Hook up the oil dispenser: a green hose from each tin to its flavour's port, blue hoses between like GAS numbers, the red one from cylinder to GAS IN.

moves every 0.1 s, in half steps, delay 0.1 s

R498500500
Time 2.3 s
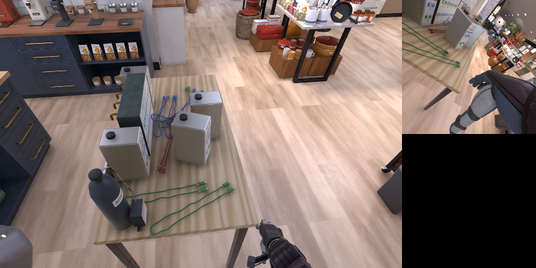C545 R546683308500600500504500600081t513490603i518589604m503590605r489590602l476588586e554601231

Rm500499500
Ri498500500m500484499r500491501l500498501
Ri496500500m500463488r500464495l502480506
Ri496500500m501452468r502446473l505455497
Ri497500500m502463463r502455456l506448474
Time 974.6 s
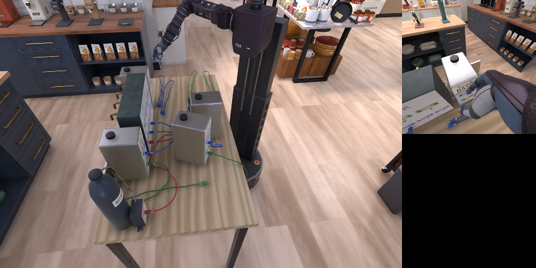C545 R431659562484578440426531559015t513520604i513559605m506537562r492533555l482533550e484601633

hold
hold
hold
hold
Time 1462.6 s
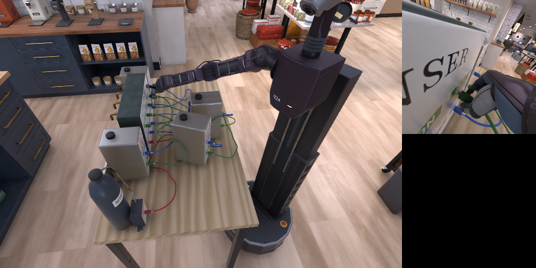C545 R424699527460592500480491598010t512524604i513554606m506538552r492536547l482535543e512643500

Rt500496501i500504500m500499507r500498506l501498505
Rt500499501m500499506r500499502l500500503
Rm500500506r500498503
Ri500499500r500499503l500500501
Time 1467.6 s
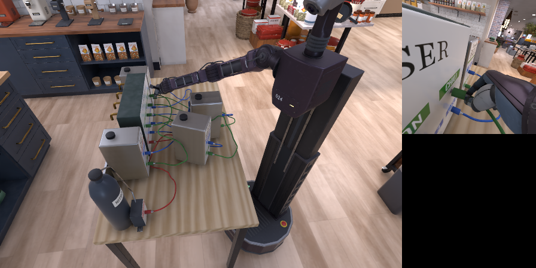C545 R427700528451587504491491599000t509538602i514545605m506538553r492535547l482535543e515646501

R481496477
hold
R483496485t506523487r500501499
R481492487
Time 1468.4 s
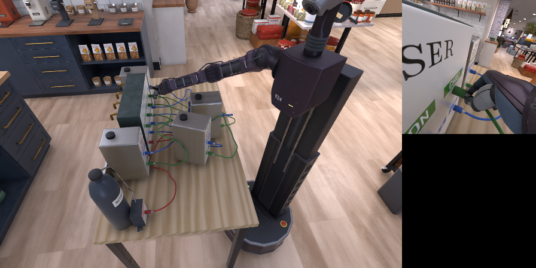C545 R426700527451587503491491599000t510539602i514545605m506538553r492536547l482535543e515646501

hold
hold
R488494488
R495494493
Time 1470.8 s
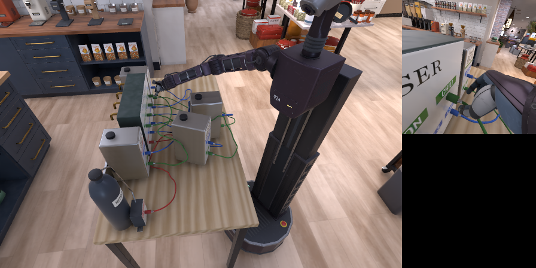C545 R430692528447585500488492599016t513520605i513559605m505536562r492534555l482533550e521640512

R528432507494490511500
R527430503492488512500e538440552
R527424503490486514500e555472544
R528418509491486516500e570502537
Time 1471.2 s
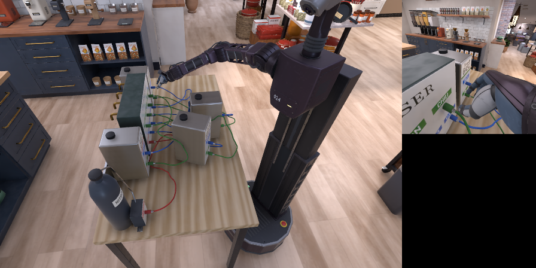C545 R435679529440580493481495598016t513520605i513559605m505536562r492534555l482533550e528628524

R529418513493486516500e571514529
R527426511493488516500e557516520
R522438508494492511500e545512514
R520450506496494509500e532508508
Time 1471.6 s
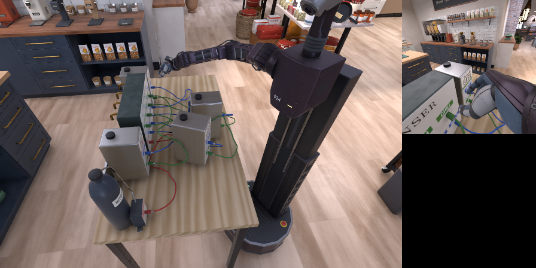C545 R441663531433573482473498596016t513520605i513559605m505536562r492534555l482533550e541629530

R515462503497496505500e525508505
R511474502496498503500e515510501
R506486499e508510498
hold
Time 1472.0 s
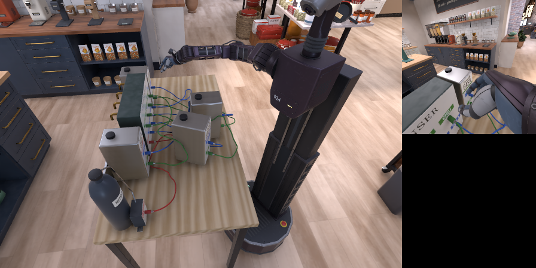C545 R443656532432570479470500595016t513520605i513559605m505536562r492534555l482533550e547631531

R501498496500500502500
hold
hold
hold
hold
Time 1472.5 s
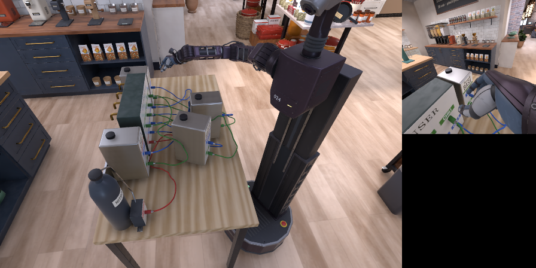C545 R444655532431569479470500595016t513520605i513559605m505536562r492534555l482533550e547632531

R497500496
hold
R499500496
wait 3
B497501500
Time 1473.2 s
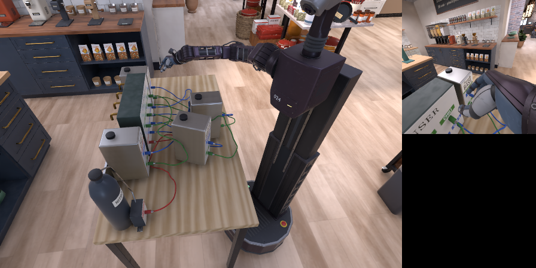C545 R443655531431569479470500595016t513520605i513559605m505536562r492534555l482533550e547632531

B489502500
B480504499
B471506498
B463507498
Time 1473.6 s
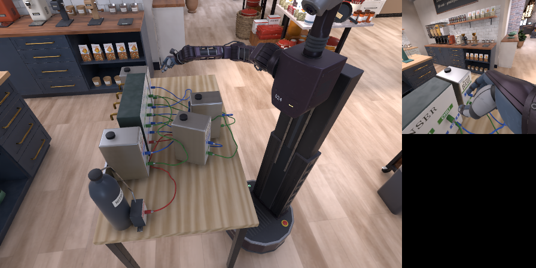C545 R446656533432570479470500596016t513520605i513559605m505536562r492534555l482533550e551632533

B455508498
B449510498
B444511497
B441512497
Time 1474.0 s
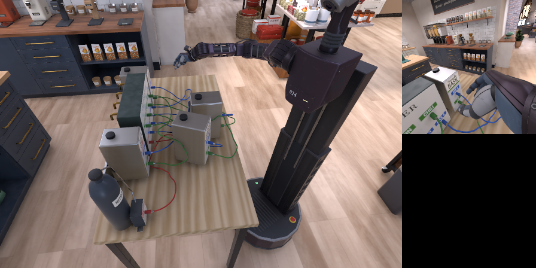C545 R465656541431570479471500596016t513520605i513559605m505536562r492534555l482533550e569632540

B437512497
B436512497
B437512497
B438513497
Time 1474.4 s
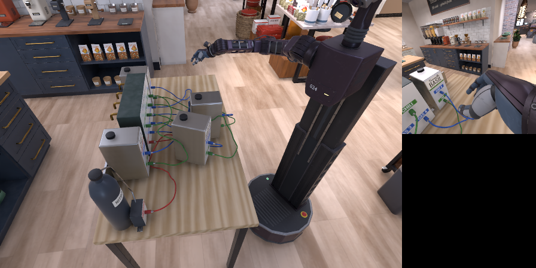C545 R491655553431569480472500596016t513520605i513559605m505536562r492534555l482533550e595632551

B440512497
B444511497
B449510498
B456509498
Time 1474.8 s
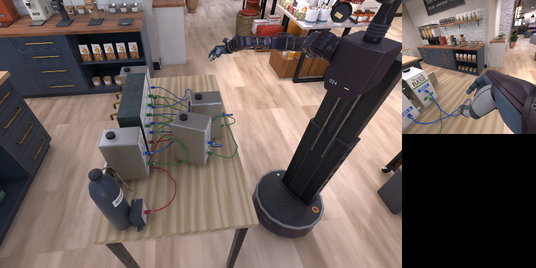C545 R517655564431569480473500596016t513520605i513559605m505536562r492534555l482533550e620632561

B464507498
B472505499
B481504499
B490502499
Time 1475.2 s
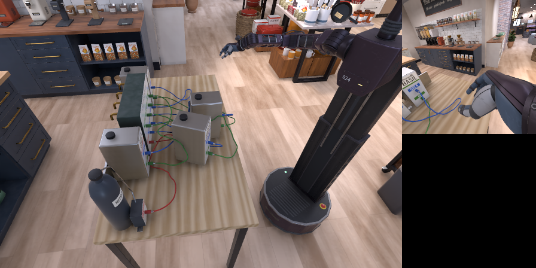C545 R533655571430569481473500596016t513520605i513559605m505536562r492534555l482533550e636632568

hold
hold
hold
hold
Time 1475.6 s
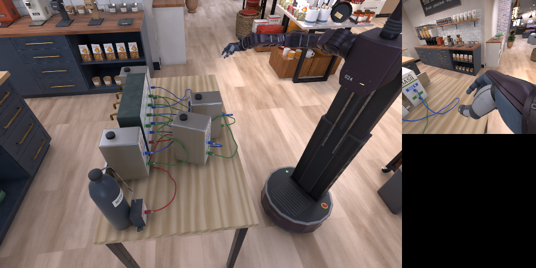C545 R535656572431569481473500596016t513520605i513559605m505536562r492534555l482533550e638632569

hold
hold
hold
hold
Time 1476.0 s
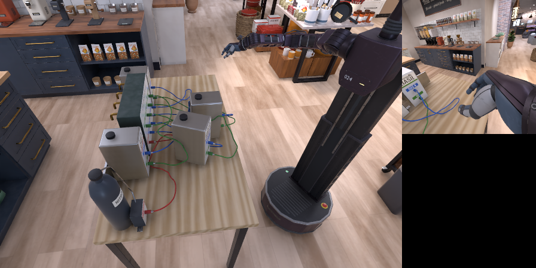C545 R535655572431569481473500596016t513520605i513559605m505536562r492534555l482533550e638632569

hold
hold
hold
hold
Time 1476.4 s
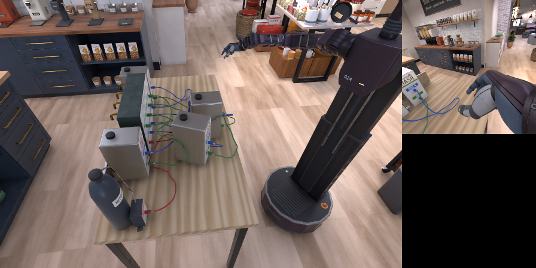C545 R535656572431569481473500596016t513520605i513559605m505536562r492534555l482533550e638632569

hold
hold
hold
hold
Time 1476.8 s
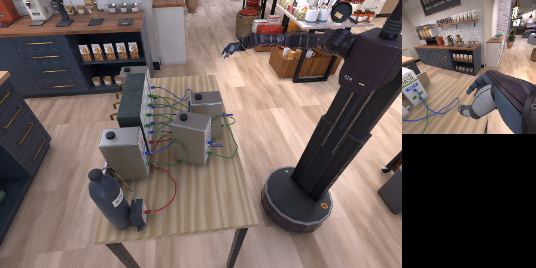C545 R535655572431569481473500596016t513520605i513559605m505536562r492534555l482533550e638632569

hold
hold
hold
hold
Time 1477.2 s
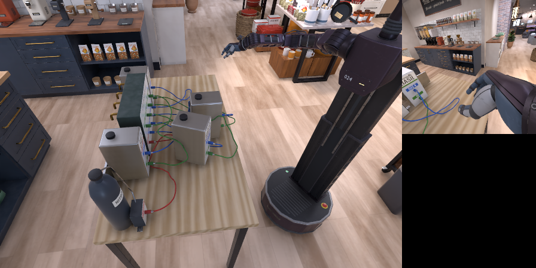C545 R535656572431569481473500596016t513520605i513559605m505536562r492534555l482533550e638632569

done
